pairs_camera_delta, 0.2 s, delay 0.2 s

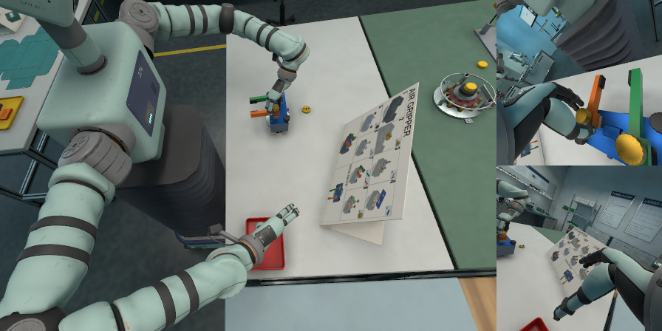R 68 131 635, 22 -7 97, 83 -52 -23, 81, tips 13 -10 103, 18 89 104, 3 90 105. L 99 -214 923, 12 45 88, 61 -73 30, 38, tips 13 -14 104, 18 -65 105, 4 -65 105. Base. Camera 1714, -12 -45 -88

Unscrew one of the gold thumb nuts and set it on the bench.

R: position x=+0 y=+0 z=+0 | L: position x=+0 y=+0 z=+0 rotation rx=+0.0 ry=+0.0 rz=-0.1 grip=-20 thumb thumb_x=+1 thumb_y=-14 thumb_z=-2 index index_x=+0 index_y=+11 index_z=-1 middle middle_x=+0 middle_y=+8 middle_z=-1 | base forward=+0 left=+0 turn_left=+0.0
